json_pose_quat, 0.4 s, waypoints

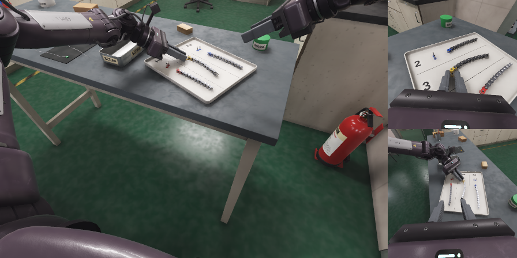R 597 103 1005, 14 78 -61, 99 -17 0, 40. L 698 336 841, 47 -68 -56, -82 -57 0, 13. Camera 127 34 1208, 59 27 -76, 41 -91 0
{"right": {"position": [0.597, 0.103, 1.005], "rotation": [0.284, -0.688, -0.577, -0.337], "gripper": 0.040}, "left": {"position": [0.698, 0.336, 0.841], "rotation": [0.220, 0.782, -0.409, 0.415], "gripper": 0.013}}

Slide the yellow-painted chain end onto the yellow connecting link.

{"left": {"position": [0.686, 0.353, 0.866], "rotation": [0.217, 0.781, -0.411, 0.417], "gripper": 0.041}}
